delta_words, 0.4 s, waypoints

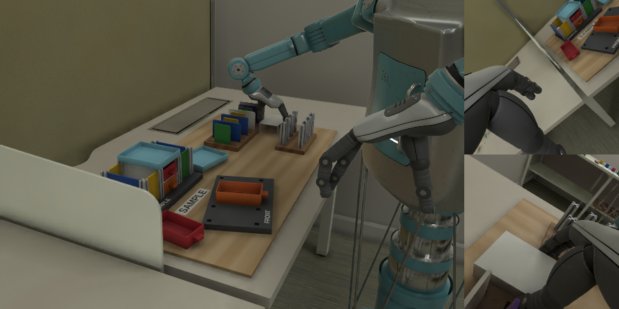R 145 488 1387, 10 97 23, 90 1 -43, 64, tips 15 7 124, 21 86 125, 4 86 125. L 183 256 469, 0 100 0, 91 0 -40, 96, tips 15 12 123, 21 -106 124, 4 -106 125. Base. Camera 1278, 1 40 92, 100 -2 0

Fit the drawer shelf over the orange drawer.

R up 10 tipaway 0 close 16t501516499i500490500m500493499 B500500500
